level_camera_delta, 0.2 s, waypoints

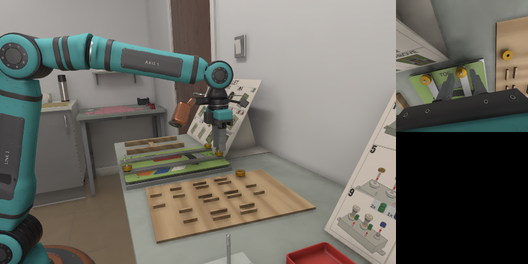R 59 243 806, 0 100 0, 33 0 -94, 36. Camera 310, -1 24 97, 100 4 0

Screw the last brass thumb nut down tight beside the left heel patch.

R508482479499455499500
